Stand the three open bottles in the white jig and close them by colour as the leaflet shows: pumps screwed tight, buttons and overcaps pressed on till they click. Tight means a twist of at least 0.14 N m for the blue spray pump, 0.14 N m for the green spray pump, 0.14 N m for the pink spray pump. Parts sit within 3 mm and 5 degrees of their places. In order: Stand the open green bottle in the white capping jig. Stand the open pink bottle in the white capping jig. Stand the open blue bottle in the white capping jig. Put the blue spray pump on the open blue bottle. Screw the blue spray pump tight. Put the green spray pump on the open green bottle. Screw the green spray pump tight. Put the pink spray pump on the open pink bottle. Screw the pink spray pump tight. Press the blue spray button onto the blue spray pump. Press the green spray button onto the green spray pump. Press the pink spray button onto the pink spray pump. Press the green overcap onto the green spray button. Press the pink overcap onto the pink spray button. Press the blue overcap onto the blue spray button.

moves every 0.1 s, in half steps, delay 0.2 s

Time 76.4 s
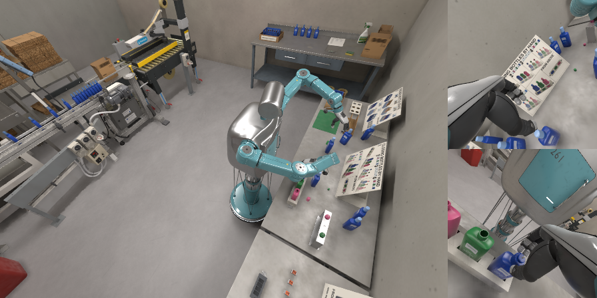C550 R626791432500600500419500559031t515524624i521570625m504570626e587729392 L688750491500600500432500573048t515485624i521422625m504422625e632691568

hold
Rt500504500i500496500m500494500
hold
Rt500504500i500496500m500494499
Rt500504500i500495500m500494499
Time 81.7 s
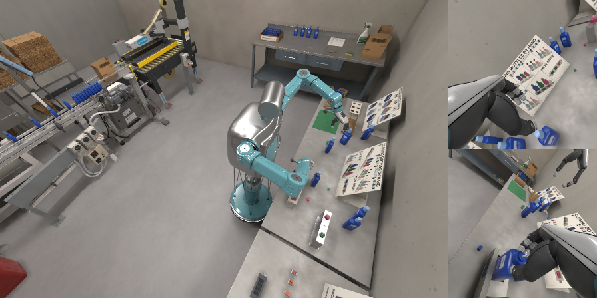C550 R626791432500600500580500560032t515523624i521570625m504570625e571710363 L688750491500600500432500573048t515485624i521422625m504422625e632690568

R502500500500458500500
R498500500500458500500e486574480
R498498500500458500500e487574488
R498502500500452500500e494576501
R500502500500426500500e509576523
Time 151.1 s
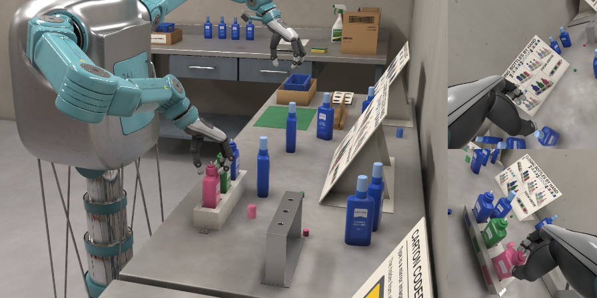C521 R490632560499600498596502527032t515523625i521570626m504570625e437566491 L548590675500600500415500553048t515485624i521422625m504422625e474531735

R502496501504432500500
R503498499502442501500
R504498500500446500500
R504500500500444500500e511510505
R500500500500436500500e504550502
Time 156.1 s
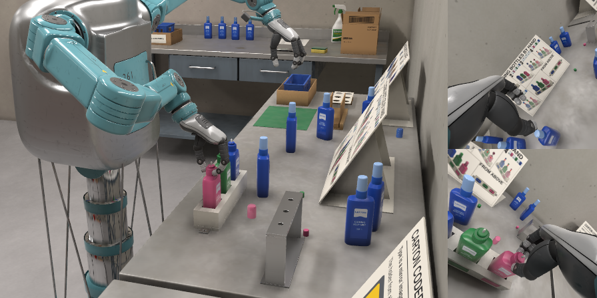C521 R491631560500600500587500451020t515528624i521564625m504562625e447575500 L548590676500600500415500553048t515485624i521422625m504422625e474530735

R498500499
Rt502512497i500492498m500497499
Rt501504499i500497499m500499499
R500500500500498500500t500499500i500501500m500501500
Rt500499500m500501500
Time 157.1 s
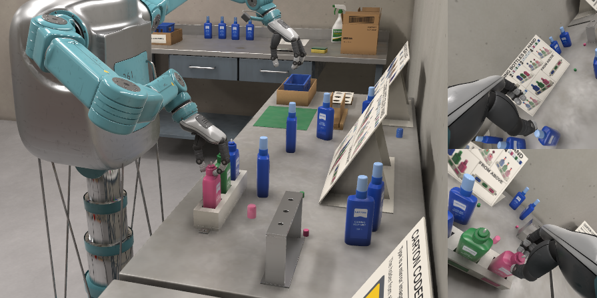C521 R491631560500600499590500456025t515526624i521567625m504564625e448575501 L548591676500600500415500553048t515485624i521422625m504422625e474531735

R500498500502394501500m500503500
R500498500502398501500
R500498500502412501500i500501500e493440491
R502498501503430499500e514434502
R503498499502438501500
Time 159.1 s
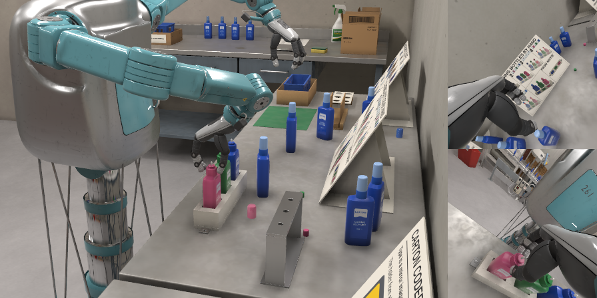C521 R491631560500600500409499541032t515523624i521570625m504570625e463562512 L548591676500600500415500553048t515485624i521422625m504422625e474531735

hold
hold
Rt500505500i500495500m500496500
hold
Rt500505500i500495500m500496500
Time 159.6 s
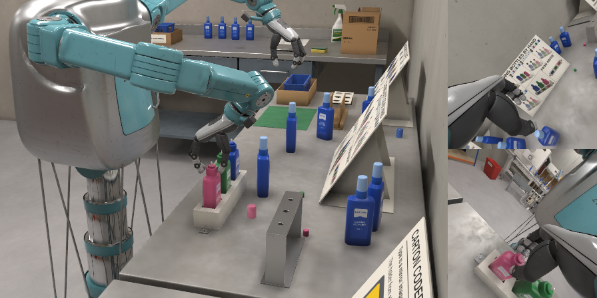C521 R491631560500600500402500521032t515523624i521570625m504570625e466560516 L548590675500600500415500553048t515485624i521422625m504422625e474531735

R500500500t500504500i500495500m500496500
Rt500499500i500495500m500496500
Ri500501500m500496500
Ri500501500m500495500
Rt500502500i500499500m500501500
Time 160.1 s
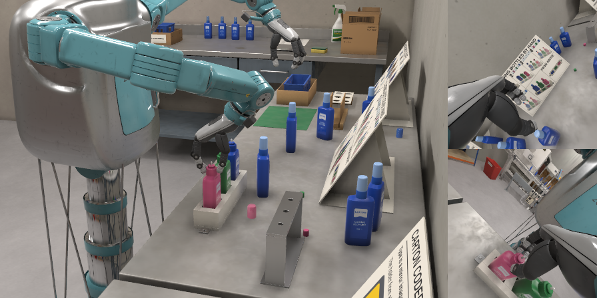C521 R491631560500600500402500521023t515526625i521564626m504563625e466560516 L548590676500600500415500553048t515485624i521422625m504422625e474531735

Rt501509498i500493498m500499499
Rt501514496i499490497m500497498
R500500500500522500500t501515496i499490497m500495498
R500500500500564500500t501515496i499490497e472500462
R500500500500598500500
R501500498500612500500t503516496i499489497m501495498e437498428
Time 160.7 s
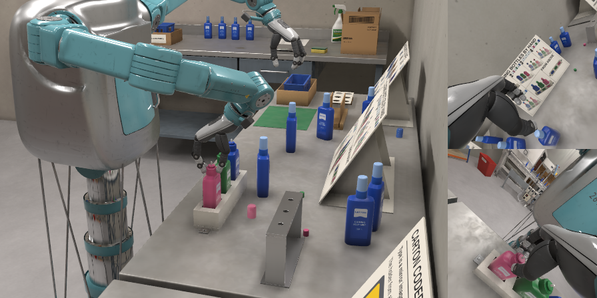C521 R491631560500600499406500533020t514528624i521563625m504562625e465561515 L548590676500600500415500553048t515485624i521422625m504422625e474531735

R501500498500616500500t503518495i499488496m501494498
R501500498501616498500t504520494i499486495m501493497e423488431
R500500500501610498500
R501500498501602498500
R501500498501594498500t503520494e454460470
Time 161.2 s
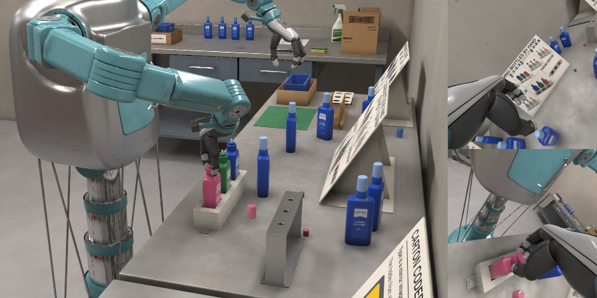C521 R491631560499600499469501595019t514528624i521563625m504562625e449559498 L548590676500600500415500553048t515485624i521422625m504422625e474531735

R501500498501578498500
R501500498501562498500e491450496
R498502499500552500500
R497502501500550500500
R497502501500556500500
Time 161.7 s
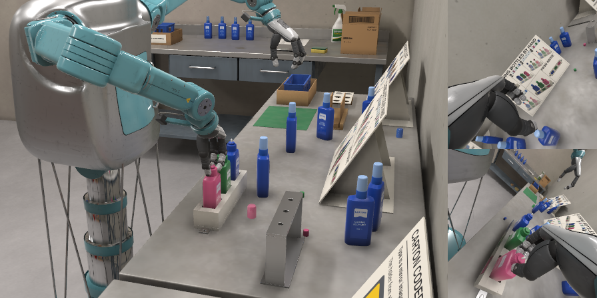C521 R491631560500600499549501587019t514528624i521562625m504562625e439550491 L548590676500600500415500553048t515485624i521422625m504422625e474531735

R498502499500566500500
R499502497500574500500
R501502498500586500500e502558505
R501502498498602499500
R501502498498612499500e557554539
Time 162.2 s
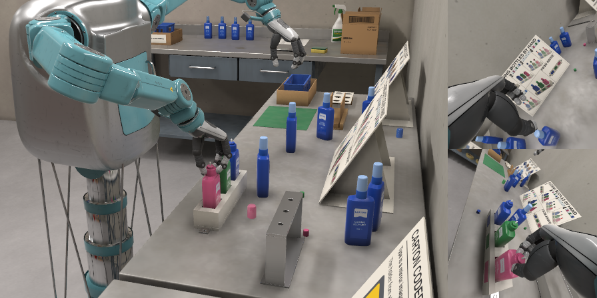C521 R490631560499600499589501547019t513528624i521562625m504562625e435556489 L548590676500600500415500553048t515485624i521422625m504422625e474531735

R501502498498612499500t508520494
R499502497498600499500
R497502497498586499500t512520494i499489496m500491497e559540557
R497502497498572499500
R498500499499556502500t514520494i499488496e536522543
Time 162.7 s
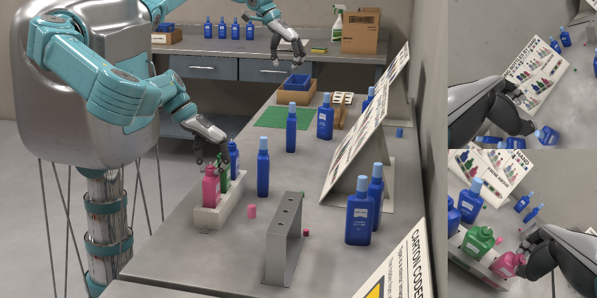C521 R491631560500600500590500457019t508529623i521561625m505563625e448570499 L548591676500600500415500553048t515485624i521422625m504422625e474530735

R496502498499538502500e523508527
R496502498499518502500
Rt513520494m500490496
hold
R494502498499502502500
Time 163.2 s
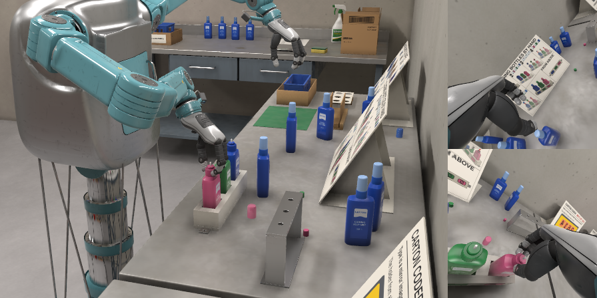C521 R491631560500600500570500428019t510529624i522561625m504564626e456575508 L548590676500600500415500553048t515485624i521422625m504422625e474530735

hold
hold
R496502498499532502500t498514495m500489495e522490520
R496502498499558502500e538484538
R494502498499544502500t496514496i499493498
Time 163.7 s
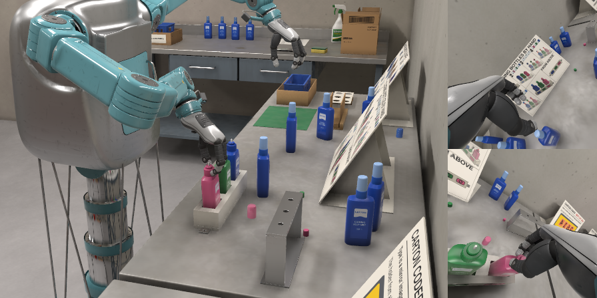C521 R491631560501600500567499426012t523533623i522558624m504563625e456575508 L548590676500600500415500553048t515485624i521422625m504422625e474531735

Rt495513496i499492498m501491498
hold
Rt496514495m501489497e502494501
Rt496514495i499492497m500488496
Ri499491497
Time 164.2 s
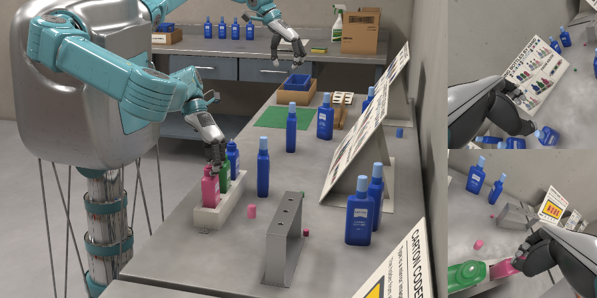C521 R492631560501600499547499412008t522537623i521555624m504564626e461573514 L549591676500600500415500553048t515485624i521422625m504422625e474530735

Rt497511497i500494498m500491497
Rt499504499i500498499m501497499
Rt500500499i500501500m501501500e503490499
Rt500499500i500502500m500501500
Rt499498500i500501500m500501500
Rt499498500i499502500m500502500
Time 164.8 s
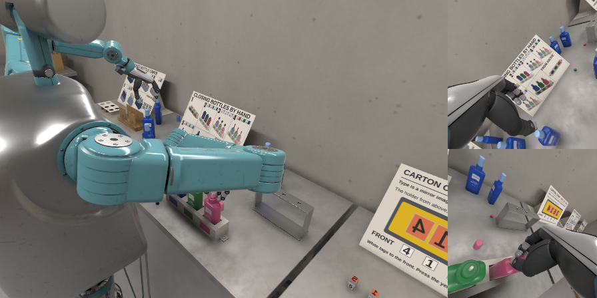C530 R498640419501600501600499499010t523535623i521556625m504565627e524580371 L423600524500600500413500450048t515485624i521422625m504422625e335540486

Rt497493500i500508500m500505499
Rt494485501i500516500m500509498
R499502494498500502500t492484501i499517500m500506499
Ri499510500m500502500
Rt497498500i500502500
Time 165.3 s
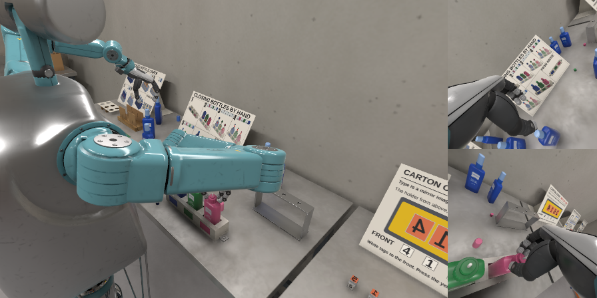C530 R497641418501600500600499499031t519524624i522569625m504573625e524580371 L423600523500600500413500450048t515485624i521422625m504422625e335540486

Rt500502500
Ri500498501
hold
hold
R500482502t500502501i500497500m500497500e503478506
R498462502t500502500m500499499e505452512
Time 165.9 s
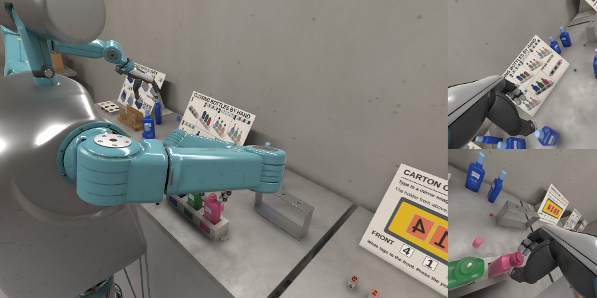C530 R497641418500600499600500499038t515520624i521573626m504573625e524580371 L423600523500600500413500450048t515485624i521422625m504422625e335540486

R495444509500492500500t500509499i500493499m500496499e505436514
R490434519498482502500t500501500i500498500m500499500e505438510
R487432527498472504500t500507499i500495499m500497500
R485438534496464504500t500498500i500503500m500501500
R483442536499462506500i500503500m500501500
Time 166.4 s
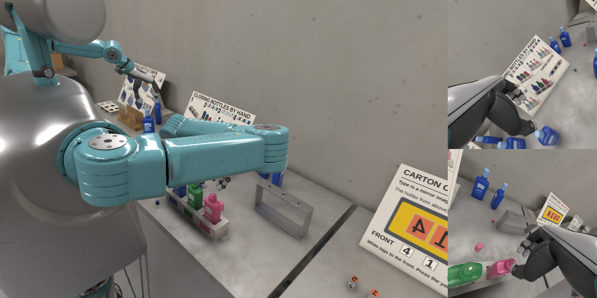C530 R496630420500600499600500505028t515526624i521568625m504570625e525569373 L422600523500600500413500450048t515485624i521422625m504422625e335540486

R482444538499462506500t500496501
R482444538499462506500
R481444536501462506500
R481448536501462506500
R481454536501462506500e500472496
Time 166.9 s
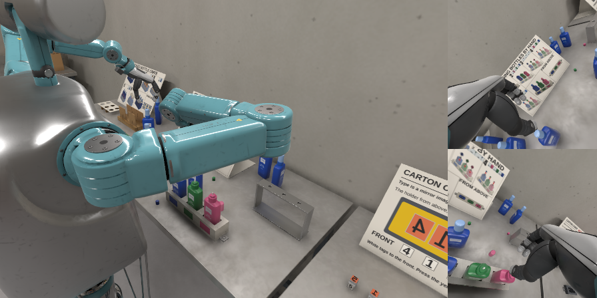C530 R491613430495600496591506542032t515523624i521570625m504570625e525558373 L423600523500600500413500450048t515485624i521422625m504422625e335540486

R477460534501462506500e498474498
R475466533503464506500
R473474533503464506500
R471482531502462504500
R467492529504462504500
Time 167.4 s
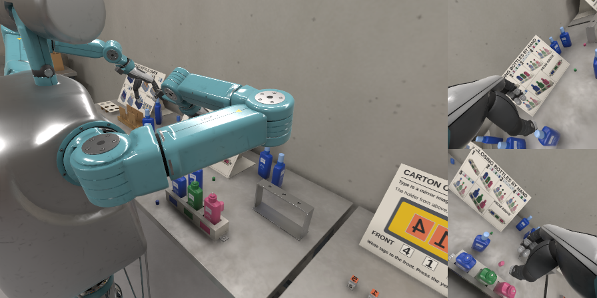C530 R485602439492600495571509570032t515523625i521570625m504570625e524551373 L423600523500600500413500450048t515485624i521422625m504422625e335539486

R465504528504462504500
R458518526504462504500
R454530525504462502500
R450548523504464500500
R446562521506464499500e486536525
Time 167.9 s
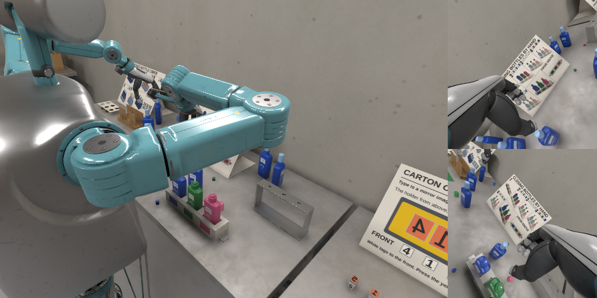C530 R475603447491599494542509590032t515523625i521570625m504570625e523554376 L423600523500600500413500450048t515485624i521422625m504422625e335540486

R441576518506464499500e483544528
R437586514506464497500e483552528
R437590514506464497500e477556530
R439590514506464497500e473554529
R441590512506462495500
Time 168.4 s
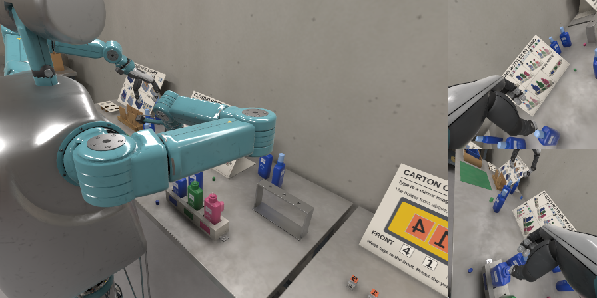C530 R460622452495600496510505599032t515523625i521570625m504570625e519564383 L422600523500600500413500450048t515485624i521422625m504422625e335540486

R444588508504462496500
R454584501504464498500
R463580496504464498500
R475576486504462498500
R486568479502462498500e498518496
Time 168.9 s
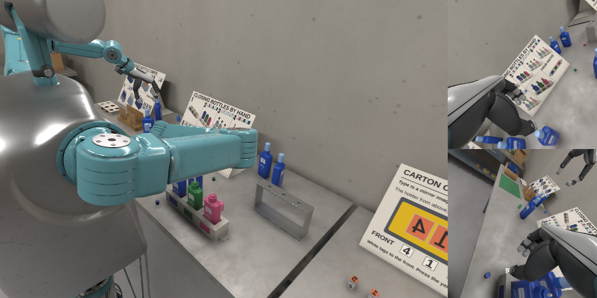C530 R446645454499600498476501597032t515523625i521570625m504570625e511578390 L422600523500600500413500450048t515485624i521422625m504422625e335540486

R501560470500462500500e507506491
R511552465500466500500e513500487
R513544473500478500500e509504487
R509536485500488500500e503510492
R503522494e500508496
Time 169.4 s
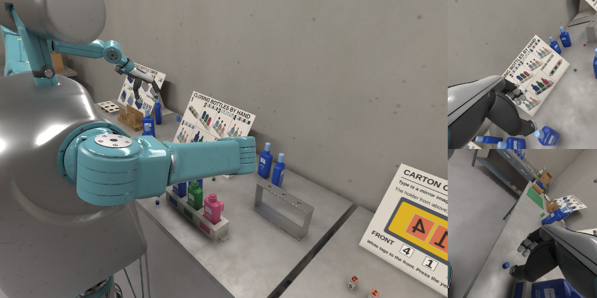C530 R444661447501600499445501584032t515523625i521570625m504570625e511583388 L423600523500600500413500450048t515485624i521422625m504422625e335540486

Re500504498
hold
hold
R496508504t500503499
R495518509t500508499i500497500m500499500
R495526507t500502500i500499500
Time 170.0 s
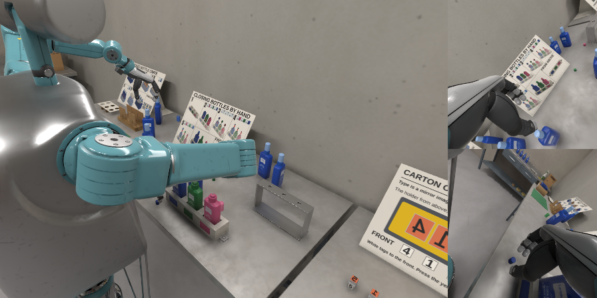C530 R445665445501600499443501582032t515523625i521570625m504570625e511585387 L423600523500600500413500450048t515485624i521422625m504422625e335540486

R496528504t500504500i500498500
R498526500t501510497i500493498m500496499
R500522500t500501500i500499500m500500501
R502514500t499495501m500499501
R500504500
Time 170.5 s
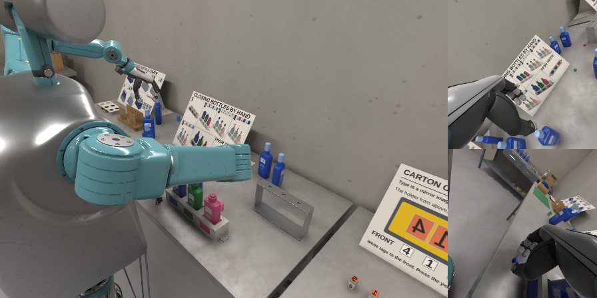C530 R444671447501600499443501582025t515529624i521568625m504569625e509589388 L422600523500600500413500450048t515485624i521422625m504422625e335540486

hold
hold
hold
R500500500t500503500i500498500m500496500
Rt500505500i500496500m500494500
Rt500505500i500496500m500494499
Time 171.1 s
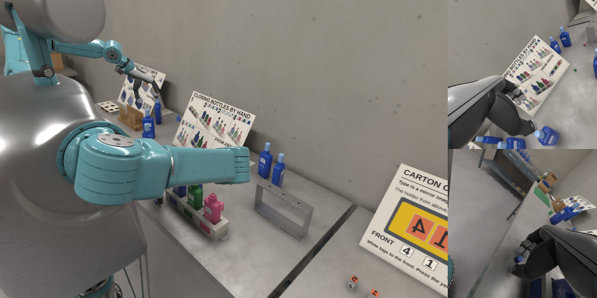C530 R444673447501600499443501582026t515526624i521567625m504567626e508590388 L423600523500600500413500450048t515485624i521422625m504422625e335540486

Rt500505500i500496500m500494499
Rt500504500i500496500m500495500
Rt500504500i500496500m500496500
Rt500504500i500496500m500495500
Rt500505500i500495500m500495500
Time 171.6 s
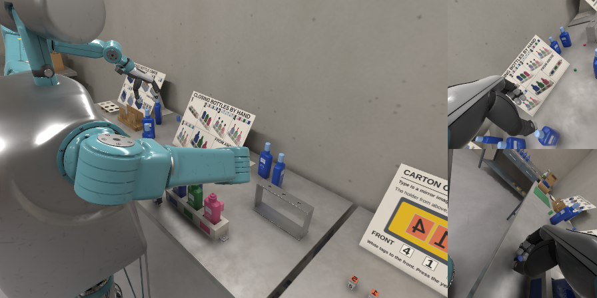C530 R444673447501600499443501582011t515534624i521561625m504558625e508590388 L423600523500600500413500450048t515485624i521422625m504422625e335540486

Rt500500499i501500500m500495500
Rt500504498i500498499m500500499
Rt501509497i499496498m500500498
hold
R500496500t501507498m500498499
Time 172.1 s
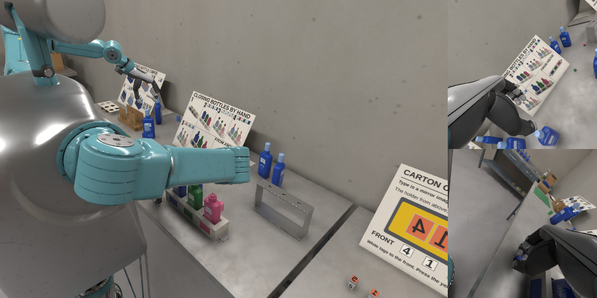C530 R444673447501600499443501582007t515535624i521559625m504555625e508590388 L423600523500600500413500450048t515485624i521422625m504422625e335540486

R500482500500504500500i500495498
R500460500500508500500
R500430500500518500500e520472494
R500404500500528500500e520466496
R500392502500534500500e518462498
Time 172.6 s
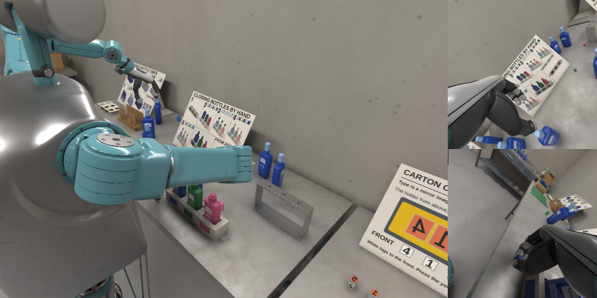C530 R444667447501600499446501584006t515536624i521559625m504555625e510589387 L423600523500600500413500450048t515485624i521422625m504422625e335540486

R504390502500536500500t500508498i500494499e512458503
R506390501500538500500t500509497i499494498e509452507
R510392501500538500500i499493498m500497499
R519398504500538500500
R531410505498538498500
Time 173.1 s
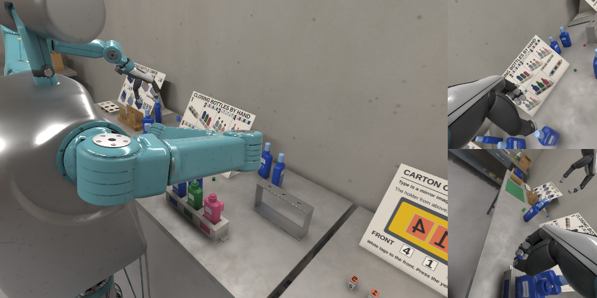C530 R445638447500600500476500597005t515537624i521559625m504555625e514578387 L423600523500600500413500450048t515485624i521422625m504422625e335540486

R553434509498538498500
R573464511500538500500e518474480
R577504510500538500500e520496476
R565538508500536500500e510520483
R537550504500524500500
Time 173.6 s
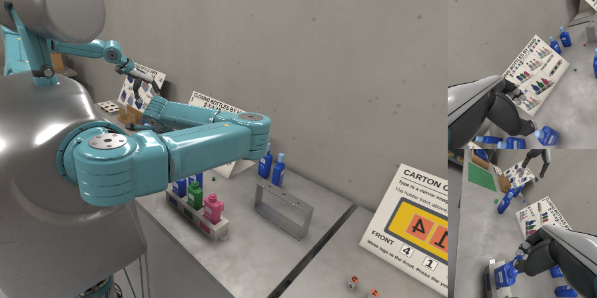C530 R458621449500600500511500599005t515537624i521559625m504555625e517568386 L422600523500600500413500450048t515485624i521422625m504422625e335540486

R514544503500512498500
R502528500
hold
hold
hold
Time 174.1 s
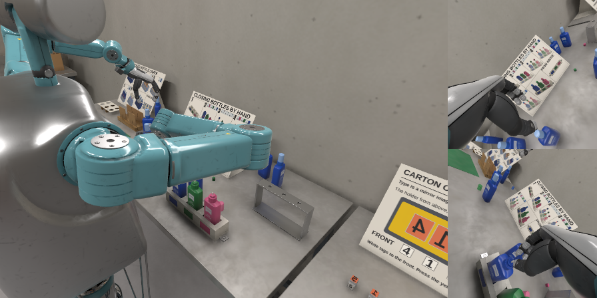C530 R465631450500600499526501596005t515537624i521559625m504555625e518574383 L422600523500600500413500450048t515485624i521422625m504422625e335540486

R498508502t502514496i500490496m501496498
R498516502t502515495i500488496m501495498
R498520502t502516495
R500518500
R500518500
R500516500m500494497
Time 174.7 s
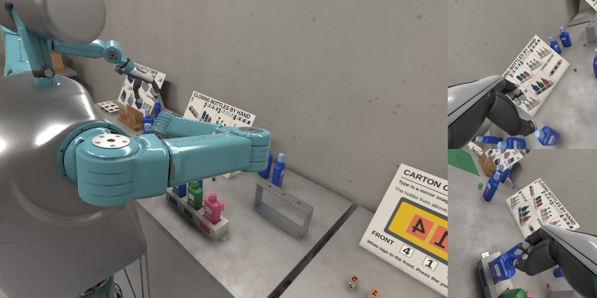C530 R465633450501600499526501596004t515537624i522558625m504555625e517576384 L423600523500600500413500450048t515485624i521422625m504422625e335540486

R500516498
hold
hold
R500510500
R500506500
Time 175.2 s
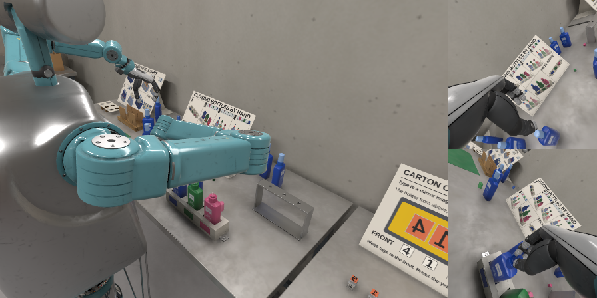C530 R465635450501600500526500596004t514537624i522557625m504554624e517577383 L422599523500600500413500450048t515485624i521422625m504422625e335540486

R500498500
R500492500t504516494i498490496m501496498
R500488500
R500488500
hold
